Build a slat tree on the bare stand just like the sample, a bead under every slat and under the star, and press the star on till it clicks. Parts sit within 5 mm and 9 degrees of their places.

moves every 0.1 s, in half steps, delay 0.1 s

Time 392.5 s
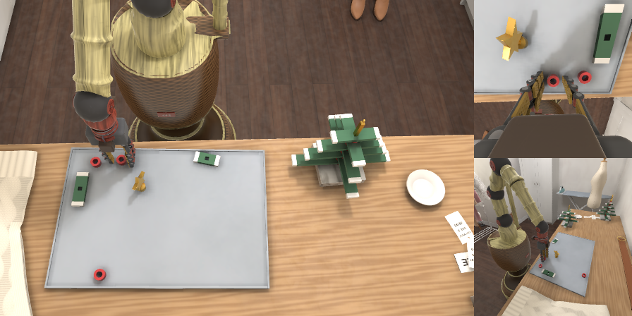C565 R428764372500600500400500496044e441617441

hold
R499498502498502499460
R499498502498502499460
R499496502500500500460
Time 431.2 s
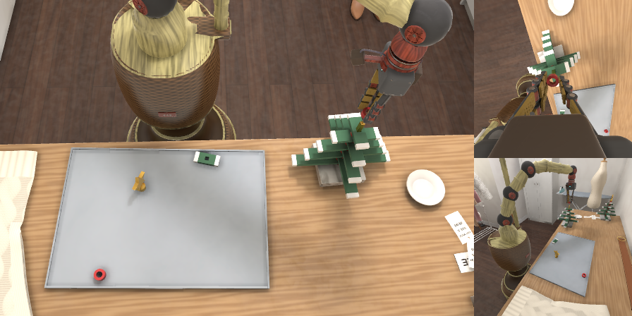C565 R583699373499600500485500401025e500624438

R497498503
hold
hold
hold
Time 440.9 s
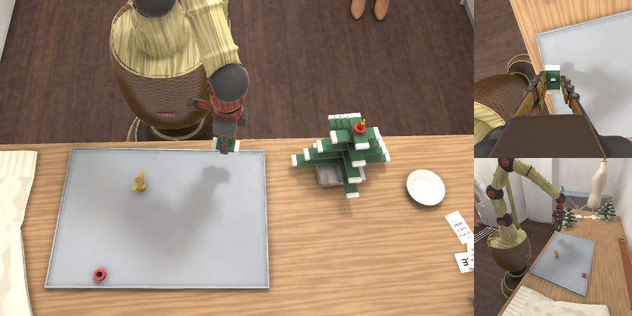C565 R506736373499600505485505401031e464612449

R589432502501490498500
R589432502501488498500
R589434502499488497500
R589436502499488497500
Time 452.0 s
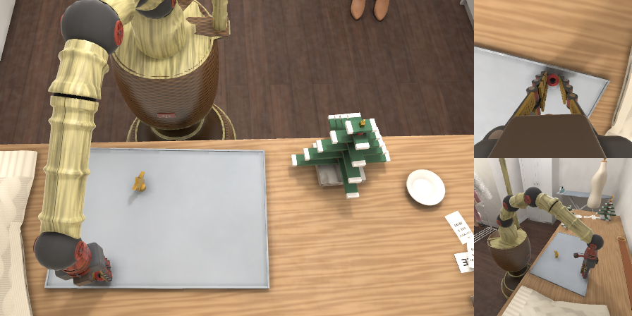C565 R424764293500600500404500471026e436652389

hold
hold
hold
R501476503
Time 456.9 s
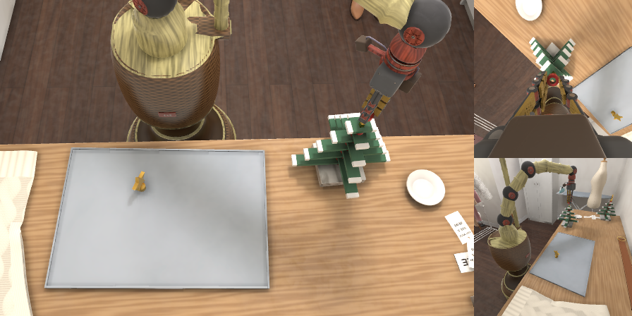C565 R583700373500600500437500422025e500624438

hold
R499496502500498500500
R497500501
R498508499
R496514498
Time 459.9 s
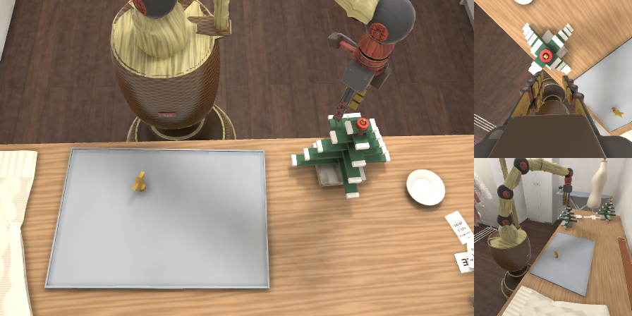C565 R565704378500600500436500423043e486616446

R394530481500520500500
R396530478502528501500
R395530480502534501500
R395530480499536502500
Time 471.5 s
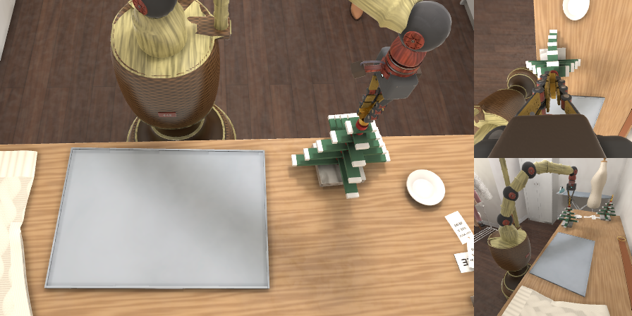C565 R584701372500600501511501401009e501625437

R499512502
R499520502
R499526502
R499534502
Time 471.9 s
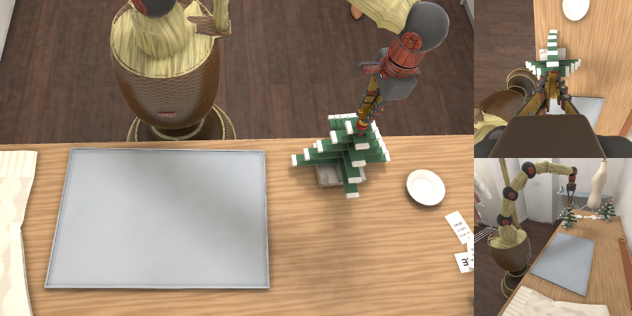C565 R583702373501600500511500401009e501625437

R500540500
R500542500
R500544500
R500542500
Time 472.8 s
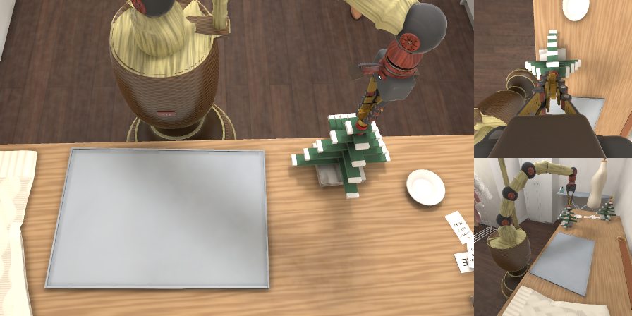C565 R583702372501600501511500401009e501626436

R499496502499500502500
R499492502
R497488503
R495488502
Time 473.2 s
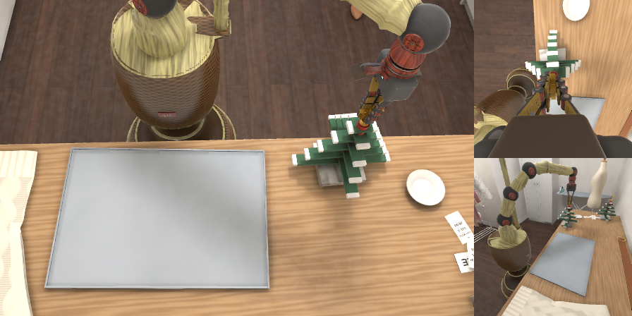C565 R584702372500600501511501401009e501626437

hold
hold
hold
R497488503498500499540
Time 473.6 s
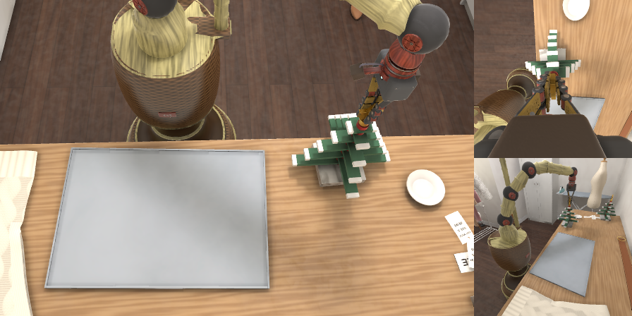C565 R584702372500600501511501401009e500625437

R497488503498500499540
R497488501500500500540
R499486502500500500540
R497496503499500502540
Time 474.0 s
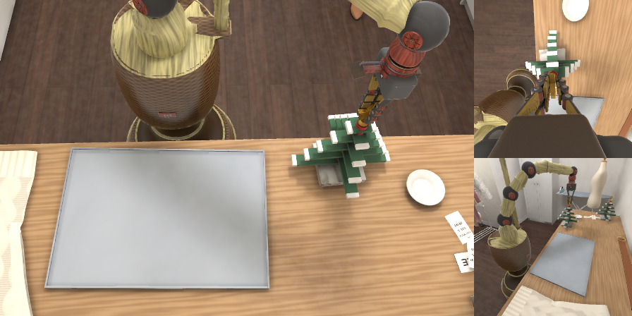C565 R584701372501600501511501401019e500625437

hold
hold
hold
hold
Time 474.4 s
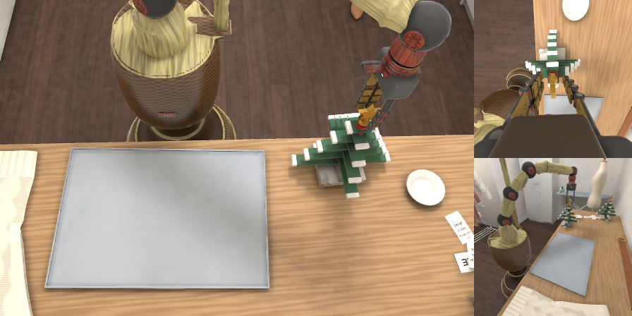C565 R584701372500600500511500401053e500625437

hold
R497494503
R490482502
R480468500
R457460498
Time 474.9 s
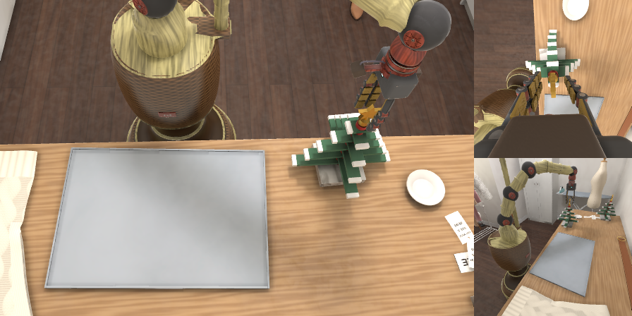C565 R583699372500600500511500401053e499624438

R433458499
R423454505
R429448517
R446442537
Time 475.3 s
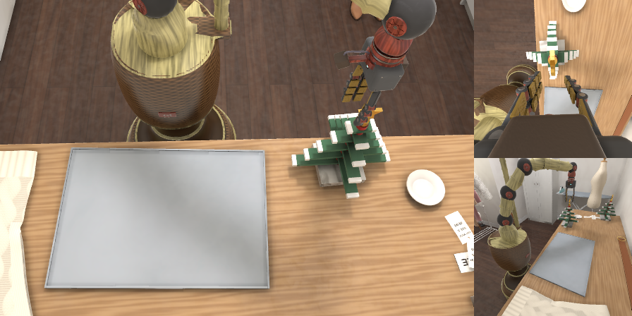C565 R570691372501600500511500401053e488617443

R461440557
R475444572
R477454577
R467472575
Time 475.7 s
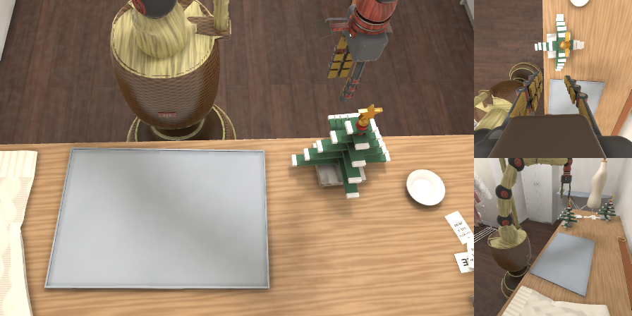C565 R563680384500600500511500401053e480611453

R454488569
R453500556
R463504538
R480504520
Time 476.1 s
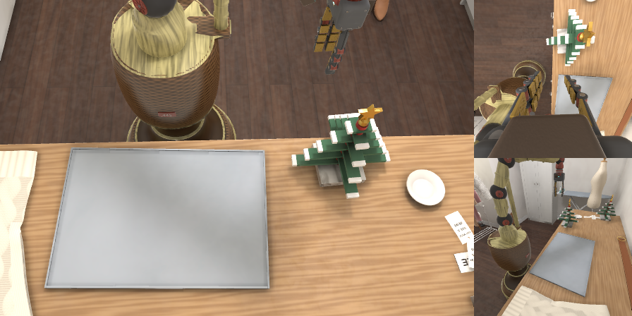C565 R554678397500600499511499401053e470607461

R493500506
hold
hold
hold
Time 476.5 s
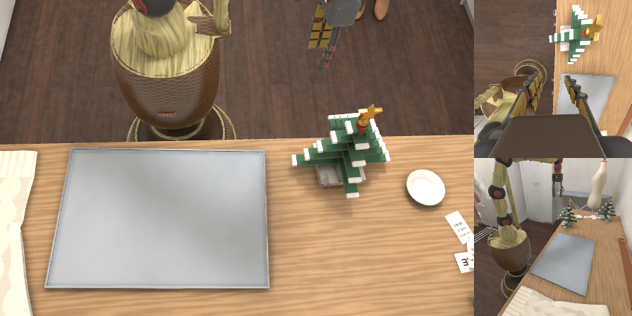C565 R553679398500600500511500401053e469607462

hold
R496496505
R496496505
R497496503
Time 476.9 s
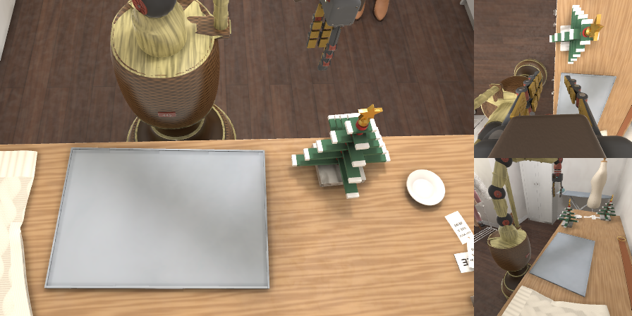C565 R553679398500600500511500401053e469607462

hold
hold
hold
hold
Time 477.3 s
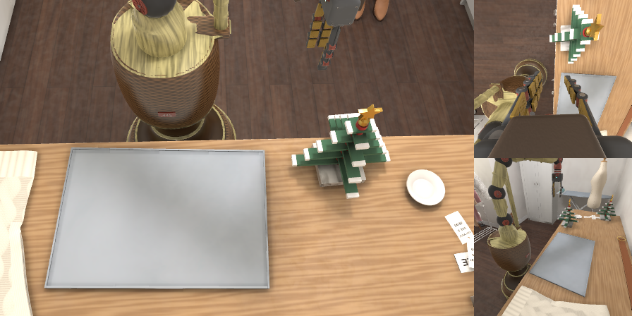C565 R553679398500600500511500401053e469607462

hold
hold
hold
hold
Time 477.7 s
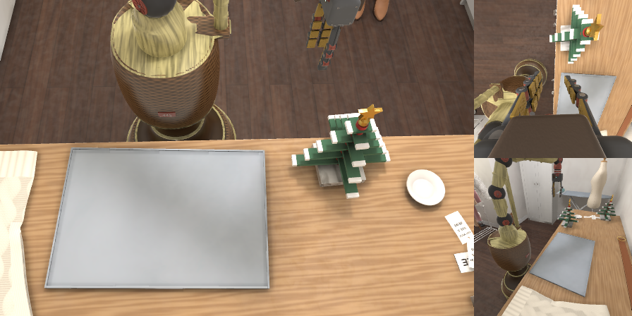C565 R553679398500600500511500401053e469607462

done
